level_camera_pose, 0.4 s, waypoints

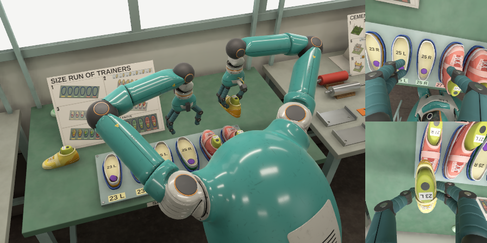R 172 843 1035, 1 100 0, -90 0 -43, 34, tips 0 -26 145, 12 25 146, -12 26 146. L -12 866 929, -1 100 1, 93 0 37, 83, tips 0 51 145, 12 -50 147, -12 -49 147. Base. Camera 1015, -1 67 74, 100 2 0
R543711509501600500410500457034t500500500i500500500m500500500 L497717482499600501593500537083t500500500i500500500m500500500 B500500500

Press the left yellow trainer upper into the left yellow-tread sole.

R543710509500600500410500457020t500531487i500473490m500472490 L497717482500600501593500537084 B565541577
